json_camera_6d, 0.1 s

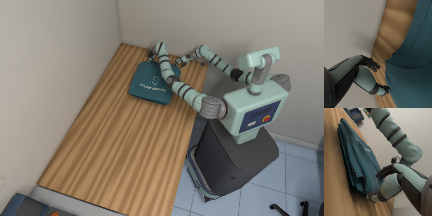R 128 -311 1641, -49 46 74, -83 0 -55, 48, tips 12 9 104, 18 69 105, 3 70 105. L -98 -369 1669, -61 54 58, -7 69 -72, 54, tips 12 -6 104, 18 -73 105, 3 -73 105. Base. Camera 2061, 5 -55 -83
{"right": {"position": [0.128, -0.311, 1.641], "rotation": [0.252, 0.889, -0.383, -0.834, -0.002, -0.552], "gripper": 0.048, "thumb": [0.012, 0.009, 0.104], "index": [0.018, 0.069, 0.105], "middle": [0.003, 0.070, 0.105]}, "left": {"position": [-0.098, -0.369, 1.669], "rotation": [0.787, 0.478, 0.390, -0.066, 0.694, -0.717], "gripper": 0.054, "thumb": [0.012, -0.006, 0.104], "index": [0.018, -0.073, 0.105], "middle": [0.003, -0.073, 0.105]}, "base": [0.000, 0.000, 0.000]}

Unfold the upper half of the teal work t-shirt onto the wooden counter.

{"right": {"position": [0.126, -0.304, 1.653], "rotation": [0.249, 0.889, -0.384, -0.834, -0.005, -0.552], "gripper": 0.048, "thumb": [0.013, 0.009, 0.104], "index": [0.018, 0.069, 0.105], "middle": [0.003, 0.070, 0.105]}, "left": {"position": [-0.099, -0.361, 1.681], "rotation": [0.787, 0.480, 0.389, -0.069, 0.694, -0.716], "gripper": 0.055, "thumb": [0.013, -0.005, 0.104], "index": [0.018, -0.073, 0.105], "middle": [0.003, -0.073, 0.105]}, "base": [0.000, 0.000, -0.001]}
